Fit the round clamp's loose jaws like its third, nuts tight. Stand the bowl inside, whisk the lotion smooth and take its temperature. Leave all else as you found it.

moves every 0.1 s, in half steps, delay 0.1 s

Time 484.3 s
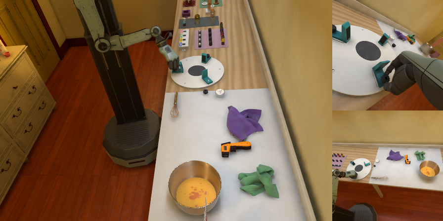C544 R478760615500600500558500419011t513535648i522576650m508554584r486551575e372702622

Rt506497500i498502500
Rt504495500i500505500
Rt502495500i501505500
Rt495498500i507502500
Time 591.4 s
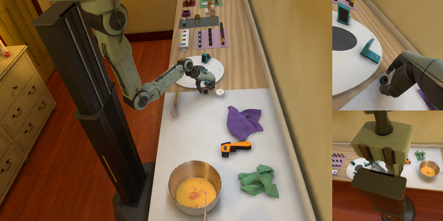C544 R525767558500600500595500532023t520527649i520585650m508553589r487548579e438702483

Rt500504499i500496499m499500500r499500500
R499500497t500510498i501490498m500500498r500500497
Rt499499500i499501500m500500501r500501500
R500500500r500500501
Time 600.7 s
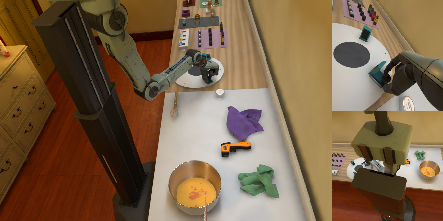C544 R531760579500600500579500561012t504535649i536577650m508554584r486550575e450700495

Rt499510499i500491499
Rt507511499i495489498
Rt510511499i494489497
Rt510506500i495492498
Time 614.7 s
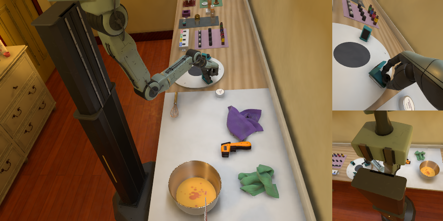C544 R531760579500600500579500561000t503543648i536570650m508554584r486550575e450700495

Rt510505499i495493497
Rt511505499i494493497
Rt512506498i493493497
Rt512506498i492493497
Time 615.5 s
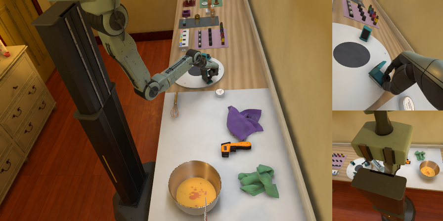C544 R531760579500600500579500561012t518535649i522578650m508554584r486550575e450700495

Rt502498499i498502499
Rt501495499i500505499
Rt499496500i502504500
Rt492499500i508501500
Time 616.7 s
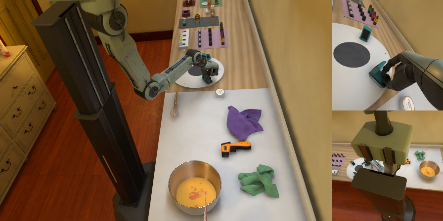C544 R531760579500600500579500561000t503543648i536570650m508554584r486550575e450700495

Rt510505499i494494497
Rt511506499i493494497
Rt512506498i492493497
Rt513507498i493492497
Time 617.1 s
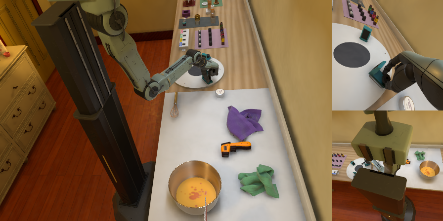C544 R531760579500600500579500561007t508538649i531575650m508554584r486550575e450700495

Rt513508497i493491497
Rt511510497i494490497
Rt510511497
Rt503499499i497501499
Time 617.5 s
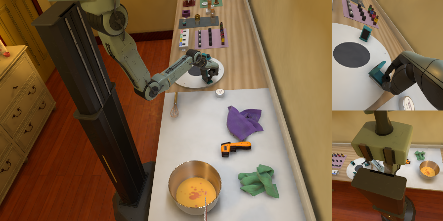C544 R531760579500600500579500561012t518535649i521578650m508554584r486550575e450700495

Rt501496499i499504499
Rt500496499i500504499
Rt495498500i505502500
Rt488502500i512498500
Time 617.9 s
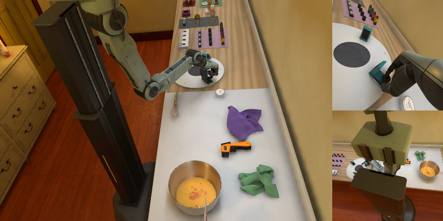C544 R531760579500600500579500561018t518531648i522582649m508554584r486550575e450700495

Rt484507500i516494500
Rt486509500i514491500
Rt494509500i506491500
Rt503510500i498490499
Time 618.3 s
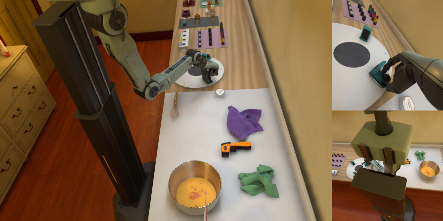C544 R531760579500600500579500561005t500539648i540573650m508554584r486550575e450700495

Rt508512499i493489497
Rt510507500i494492498
hold
Rt510506500i496493498
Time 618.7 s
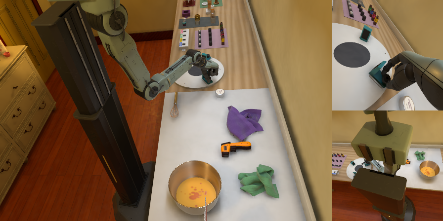C544 R531760579500600500579500561001t504542649i536571650m508554584r486550575e450700495

Rt509506499i495493497
Rt510506499
Rt510506498i494493497
Rt510507498i494492497
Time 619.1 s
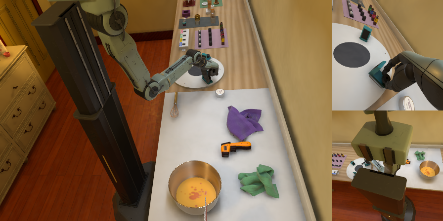C544 R531760579500600500579500561005t507539649i533573650m508554584r486550575e450700495

Rt510508498i495492497
Ri496491497
Rt505510497i497490496
Rt503506498i499495497
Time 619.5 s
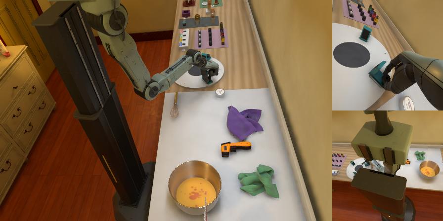C544 R531760579500600500579500561009t511537648i528576650m508554584r486550575e450700495

Rt499498499i501501499
Rt498495500i502504500
Rt500495500i500504500
Rt504496500i496504500
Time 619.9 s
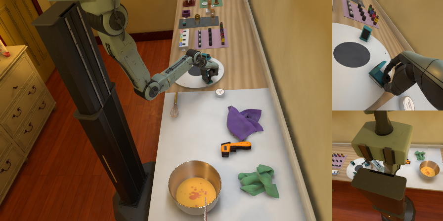C544 R531760579500600500579500561014t509533648i530580650m508554584r486550575e450700495

Rt508497500i493503500
Rt508498500i492502500
Rt499500500i501500500
Rt500500501i500500501m500499503r500499503
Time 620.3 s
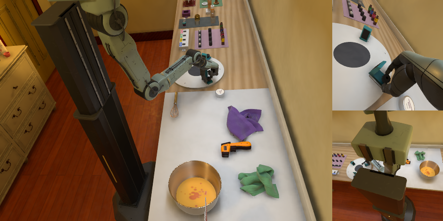C544 R531760579500600500579500561018t515530648i524582650m508554584r486550575e450700495

Rt502499501i497500501m500499505r500498505
Rt505501500i495501500
Rt503505500i497498500
Rt501506500i500494500
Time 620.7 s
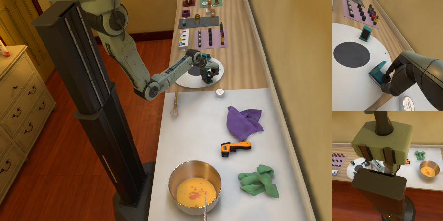C544 R531760579500600500579500561017t519532649i520583650m508553589r486548579e450700495

hold
Rt500499500i501493500
Rt501503499i501495499
Rt501508498i501492497m500500498r500500498
Rt501512497i502489496m500500496r500500496
hold
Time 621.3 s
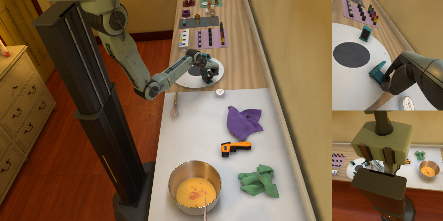C544 R531760579500600500579500561012t520534649i520578650m508553588r486548578e450700495

Rm500500496r500500496
Rm500500496r500500497
Rm500500496r500500497
Rm500500496r500501497
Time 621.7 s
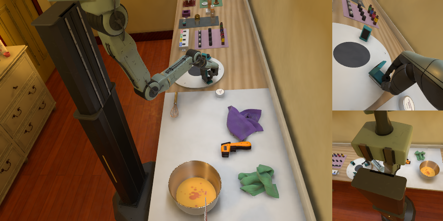C544 R531760579500600500579500561012t520535648i521578650m508553583r486548574e450700495

hold
Rm500500497r500501497
Rm500500497r500501497
hold
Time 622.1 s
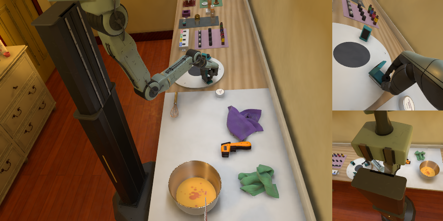C544 R531760579500600500579500561012t520535648i521578650m508553579r486550570e450700495

Rm500501498r500501498
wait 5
Rt501508498i501492498m500500501r500500501
Rt500498500i500502500m500500502r500499502
Rt499495500i501505500m500500503r500499503
Rt494497500i506503500m500500503r500499503
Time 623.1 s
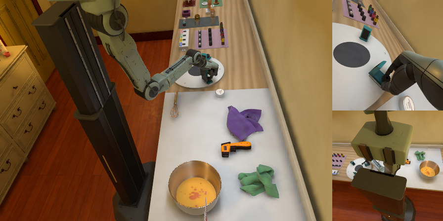C544 R531760579500600500579500561014t519533648i521580650m508554578r486550569e450700495

Rt487501500i513499500m500500503r500500503
Rt483507500i516493500m500500503
Rt486509500i513491500r500500502
Rt495510500i505491500m500500502
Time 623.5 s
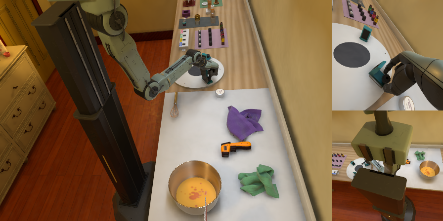C544 R531760579500600500579500561012t504535649i537578650m508554581r486550572e450700495

Rt504511499i497490498
Rt509512499i493488497r500500501
Rt510507500i494492498m500500501
Rt510505500i495493498
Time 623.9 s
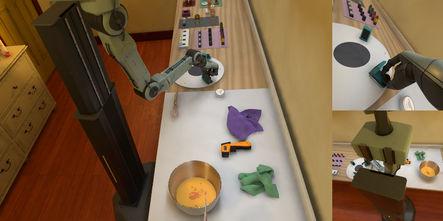C544 R531760579500600500579500561000t503544648i537570650m508554583r486550574e450700495

Rt511505499i495494497
Rt511505499i493494497r500500501
Rt512506498i492494497
Rt513507498i492493497
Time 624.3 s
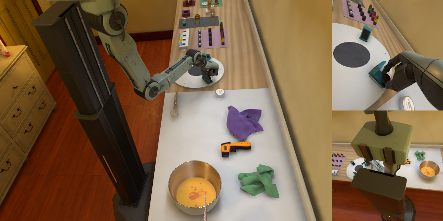C544 R531760579500600500579500561005t507539649i533574650m508554584r486550575e450700495

Rt513508497i492492497m500500501
Rt513510497i494491497
Rt511511496i496490497
Rt505500500i497501500
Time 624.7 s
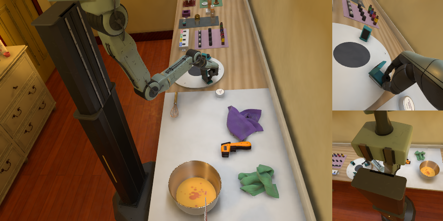C544 R531760579500600500579500561012t517535649i522578650m508554584r486550575e450700495

Rt503497500i498503500
Rt502496500i499505500
Rt498497499i503503499
Rt489500500i510500500
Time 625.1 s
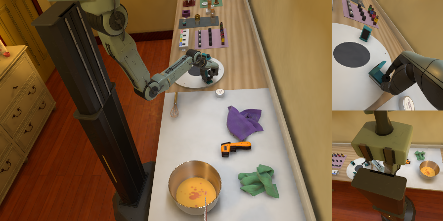C544 R531760579500600500579500561017t521531649i520582650m508554584r486550575e450700495

Rt482505500i516495500
Rt482509500i516491500
Rt490510499i509491499
Rt500511499i500490499
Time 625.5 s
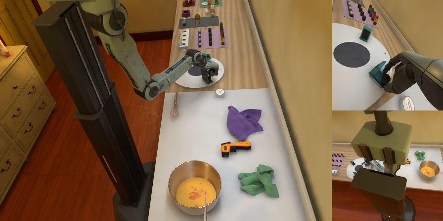C544 R531760579500600500579500561009t501536649i538576650m508554584r486550575e450700495

Rt508512499i495489498
Rt510511499i494489497
Rt510506500i495493498
Rt510505500i494494498
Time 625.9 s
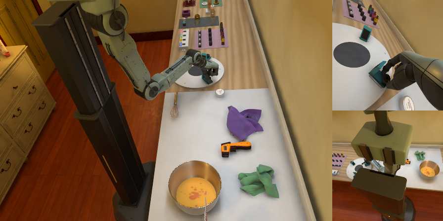C544 R531760579500600500579500561000t503543648i537570650m508554584r486550575e450700495

Rt511505499i493494497
Rt512505498i493494497
Rt513506498i492493497
Rt514508497i492492497
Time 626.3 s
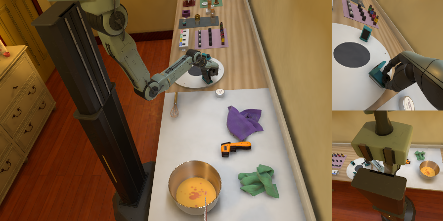C544 R531760579500600500579500561006t508539649i531575650m508554584r486550575e450700495

Rt514509497i493491497
Rt512511497i495490497
Rt510512497
Rt504499500i498502500
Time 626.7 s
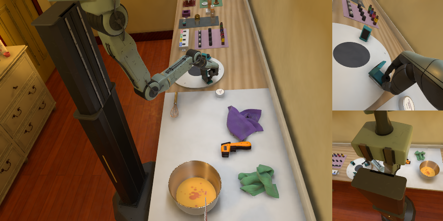C544 R532760579500600500579500561012t519535649i521578650m508554584r486550575e450700495

Rt502496500i499505500
Rt499496500i500505500
Rt492498499i507502499
Rt484503500i514497500
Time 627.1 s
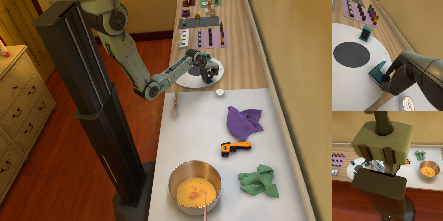C544 R531760579500600500579500561018t519531649i522583650m508554584r486550575e450700495

Rt481508500i517492500
Rt487510500i513491500
Rt496510499i504490499
Rt505511499i496489498
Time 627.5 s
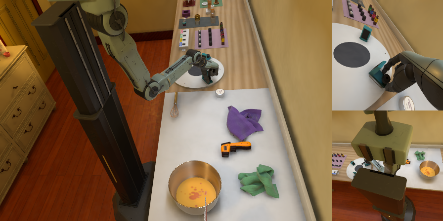C544 R531760579500600500579500561006t500539649i540574650m508554584r486550575e450700495

Rt509511499i493488497
Rt510506500i494492498
Rt510506500i495493498
Rt511505499i494494497
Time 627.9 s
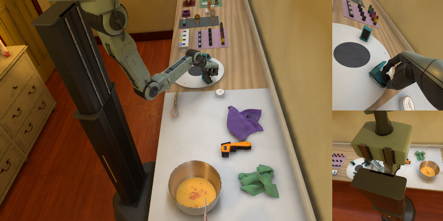C544 R531760579500600500579500561001t503542649i536571650m508554584r486550575e450700495

Rt512506499i493494497
Rt513506498i492494497
Rt514507497i492493496
Rt514509497i493491497
